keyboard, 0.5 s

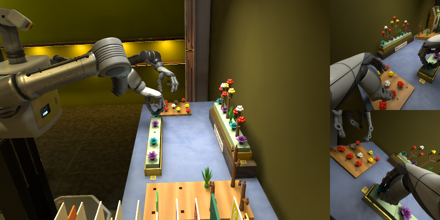R -72 513 1098, 5 100 0, 99 -5 15, 15, tips 16 33 134, 26 63 135, 7 66 135, -11 46 62. L -12 475 1296, -9 91 -42, -91 9 40, 62, tips 12 -12 134, 25 -89 136, 7 -90 135, -11 -44 71. Base. Camera 586, -2 42 91, 100 5 0

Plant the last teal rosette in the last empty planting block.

R> r2 z9 thumb -2 -17 2 index 0 10 1 middle 0 12 2 ring 0 0 -1
